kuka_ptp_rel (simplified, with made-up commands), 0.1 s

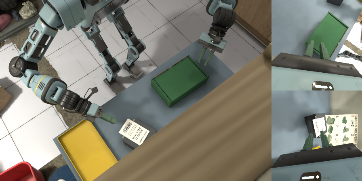R joints 26 61 4 112 78 -40 -102, 549 -392 888, 77 42 -48, 46 15 87, 26. L joints 103 31 -65 82 91 -71 -27, 626 84 936, 18 -58 -79, -95 -30 1, 21. Torso joints 377. Base. Camera 891 -486 1914, -34 23 -91, 66 75 -6

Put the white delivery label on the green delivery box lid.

R: PTP_REL {A1 0.21, A2 -4.09, A3 1.05, A4 -3.01, A5 7.17, A6 0.04, A7 -11.42}
R: GRIP(24.5)
L: PTP_REL {A1 0.14, A2 0.02, A3 0.05, A4 0.04, A5 0.04, A6 -0.09, A7 0.05}
SET_torso({t1 -1.0})
